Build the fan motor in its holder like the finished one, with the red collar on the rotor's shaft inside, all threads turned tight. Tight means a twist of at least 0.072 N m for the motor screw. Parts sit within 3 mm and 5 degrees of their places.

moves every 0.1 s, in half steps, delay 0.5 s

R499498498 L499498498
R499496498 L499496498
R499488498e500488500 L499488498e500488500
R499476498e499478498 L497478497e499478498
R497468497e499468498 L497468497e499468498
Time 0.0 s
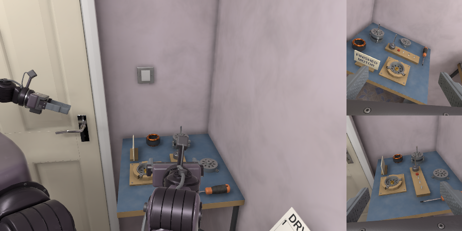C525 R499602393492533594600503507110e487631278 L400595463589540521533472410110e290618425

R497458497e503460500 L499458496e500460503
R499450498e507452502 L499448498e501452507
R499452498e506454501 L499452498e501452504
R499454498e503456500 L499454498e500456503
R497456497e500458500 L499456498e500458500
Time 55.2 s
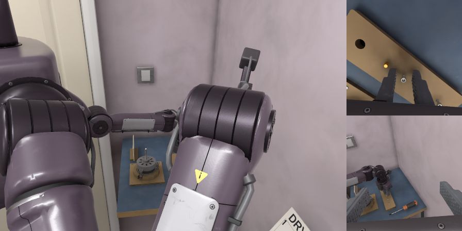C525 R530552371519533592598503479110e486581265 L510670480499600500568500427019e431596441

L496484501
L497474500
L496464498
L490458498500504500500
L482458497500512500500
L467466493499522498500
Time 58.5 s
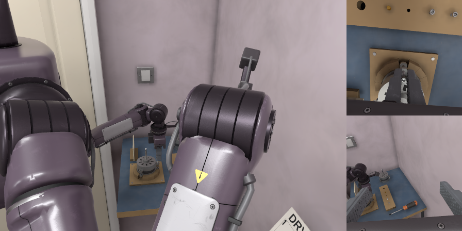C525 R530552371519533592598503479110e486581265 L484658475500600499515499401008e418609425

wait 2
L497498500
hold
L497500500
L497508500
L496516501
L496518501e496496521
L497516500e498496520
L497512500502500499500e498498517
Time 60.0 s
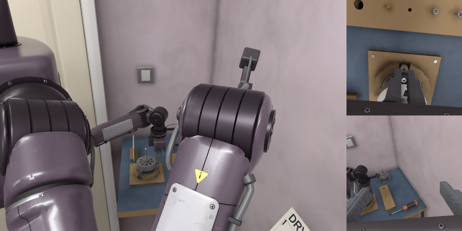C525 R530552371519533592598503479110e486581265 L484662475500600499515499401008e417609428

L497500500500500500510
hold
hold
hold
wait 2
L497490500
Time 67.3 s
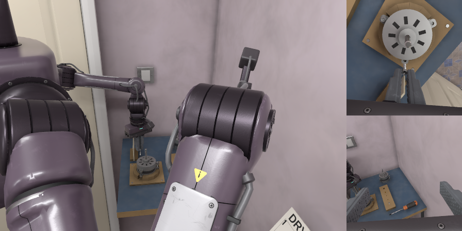C525 R530552371519533592598503479110e486581265 L461652484500600500422500438008e390569481

hold
L497508497
L496518495e503498500
L495520497e504494502
L497516500e506496501
L499514498e506498501
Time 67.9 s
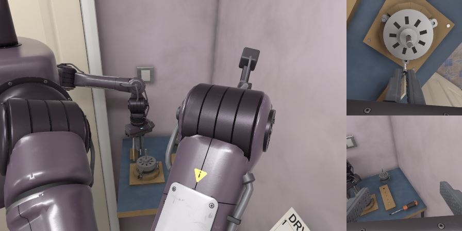C525 R530552371519533592598503479110e486581265 L462652484500600500422500438008e390569481

L499512498e507496502
L497508500
hold
hold
hold
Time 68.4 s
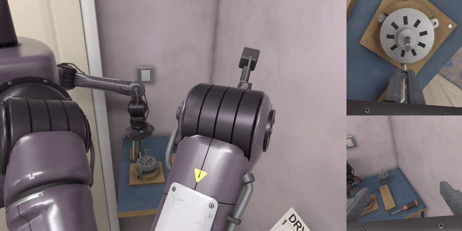C525 R530552371519533592598503479110e486581265 L461656483500600501422500438008e390568481

L499506498
L499516498e507500499
L499518498e508496501
L499516498499500498500e508496501
L497512500
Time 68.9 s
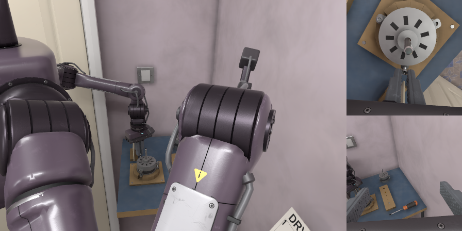C525 R530552371519533592598503479110e486581265 L461658483500600500422500438008e391568482

L497508500
hold
hold
hold
hold
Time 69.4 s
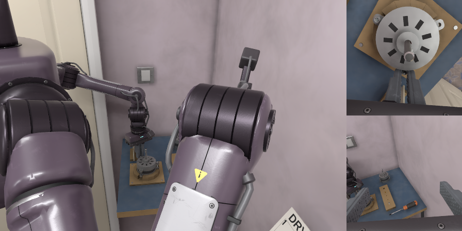C525 R530552371519533592598503479110e486581265 L461662483500600500422500438008e392567482

hold
L499500498500500500510
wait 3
L497500500
hold
L497492500
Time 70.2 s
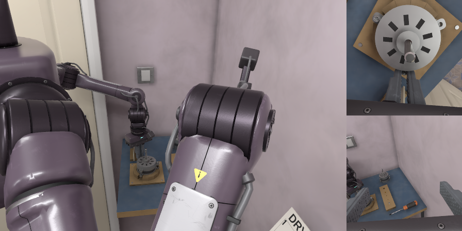C525 R530552371519533592598503479110e486581265 L461663484500600500422500438008e392568482

L497478500
L507462502500498500506
L521448507500494500500e522468508
L544446503500486500500e547456508
L568460499500478500500e572460501
L578484486500472500500e585486488
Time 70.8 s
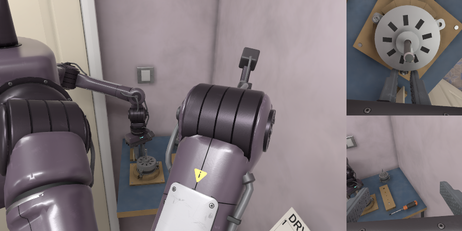C525 R530552371519533592598503479110e486581265 L461662483500600500422500438018e392567482

L578506466500468500500
L572522450500466500500
L570526444500466500500
L570526444500468500500
L570526446502468499500
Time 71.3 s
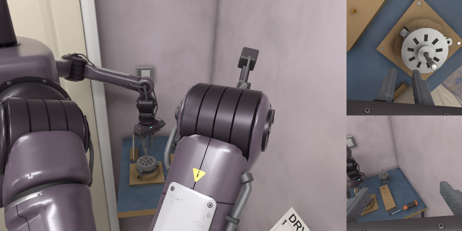C525 R530552371519533592598503479110e486581265 L473651484501600500431500428024e401559483

L568528448502466499500
L568528448499468498500
L556530458499474498500
L533536474502484499500
L511536488502492499500
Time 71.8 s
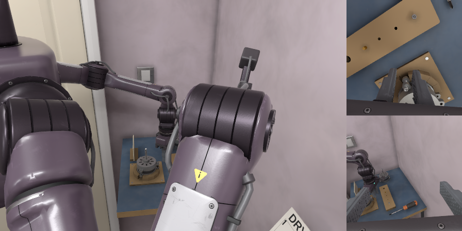C525 R530552371519533592598503479110e486581265 L495657470499600500457500410024e423564474

L500530497
L496520501
hold
hold
L497498500
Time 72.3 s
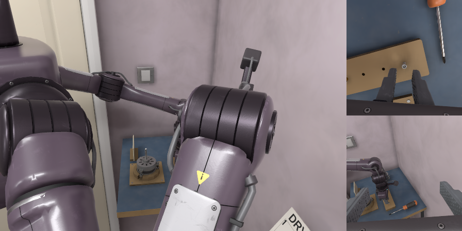C525 R530552371519533592598503479110e486581265 L509667459500600500479500402024e440569457

hold
hold
hold
hold
L493498501
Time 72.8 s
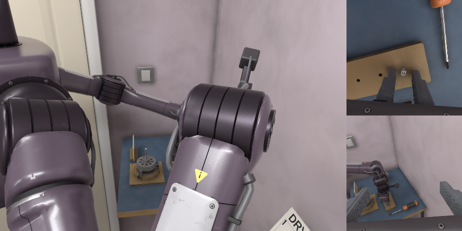C525 R530552371519533592598503479110e486581265 L510670459500600500480500402024e442571454

hold
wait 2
L496498501
L494498502500500500483
hold
hold
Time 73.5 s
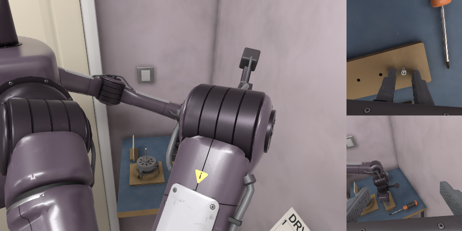C525 R530552371519533592598503479110e486581265 L509670459500600500480500402024e441571455

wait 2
L497498500500500500497
L497496500
L494490499
L496484501
L496474501
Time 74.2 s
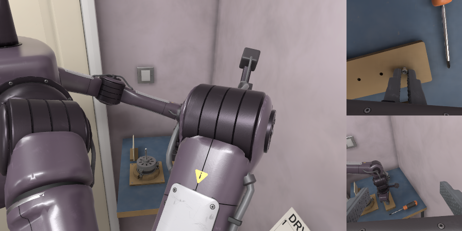C525 R530552371519533592598503479110e486581265 L509670459500600500480500402008e441571455

L494466499
L492458499500496500500
L486456498499490498500
L472468500500480500500
L462480500500470500500
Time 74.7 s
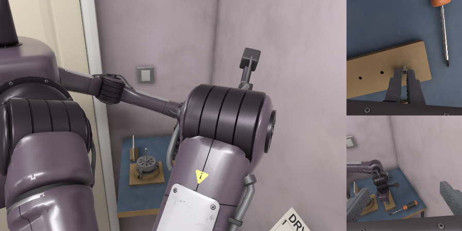C525 R530552371519533592598503479110e486581265 L509669459500600500480500402008e441571455

L460484501500466500500
L460486501500466500500e470492527
L459486500500466500500e471482528
L459486500500466500500e474482526
L459488500497466500500e473484524
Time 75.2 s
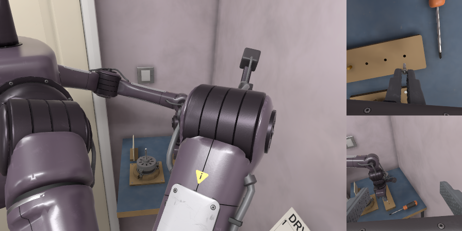C525 R530552371519533592598503479110e486581265 L506659459500600500488500401008e436568463

L460488501497466500500e473484521
L459490500500466500500e472484520
L459490500500466500500e474484518
L459492500500466500500e475482517
L459494500500466500500e477482516
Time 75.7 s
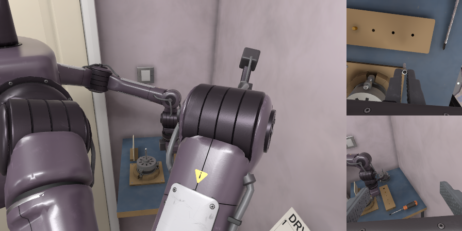C525 R530552371519533592598503479110e486581265 L496655459500600501521501402008e426566471

L462494500498466501500e476482514
L459494500498466501500e479484512
L460496501500466500500e473490511
L459498500500466500500
L459498500500466500500
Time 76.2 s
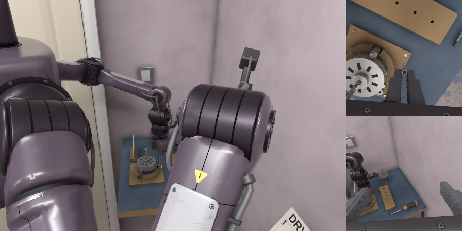C525 R530552371519533592598503479110e486581265 L485653460500600500552500415008e417561478

L462498500500466500500
L462500500500468500500
L464500500500470500500
L474498500500478500500
L484498500500488500500
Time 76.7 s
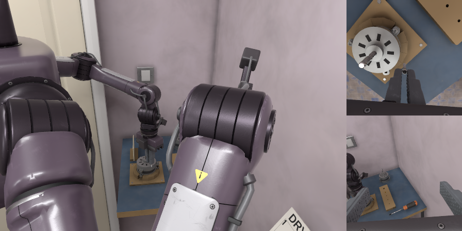C525 R530552371519533592598503479110e486581265 L474652460500600500577500436008e409558481

L492500499498494501500
hold
hold
L497498500
L497500500
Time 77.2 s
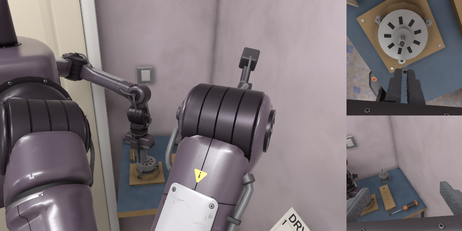C525 R530552371519533592598503479110e486581265 L465652460500600500592500461008e400558483

L496508501500500497500
L494518502
L497518503499500498500
L498516501
L497516500
